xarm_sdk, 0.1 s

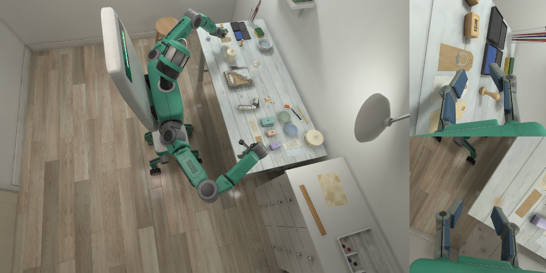R 417 -446 234, -9 24 -97, 94 35 0, 50. L 673 701 85, 66 43 -61, 51 34 79, 40. Base. Camera 4 -739 1441, 16 35 -92, 97 -25 7
right.set_servo_cartesian([417.3, -446.3, 233.5, -179.9, -15.1, 110.2])
right.set_gripper_position(366)
left.set_servo_cartesian([672.7, 701.4, 85.1, 127.7, 0.2, 123.2])
left.set_gripper_position(293)
base.move(0.0, 0.0, 0.0)

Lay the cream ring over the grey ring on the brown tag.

right.set_servo_cartesian([417.3, -446.1, 233.7, -179.9, -15.2, 110.2])
left.set_servo_cartesian([665.4, 701.3, 94.3, 127.7, 0.2, 123.2])
base.move(0.0, 0.2, 0.0)
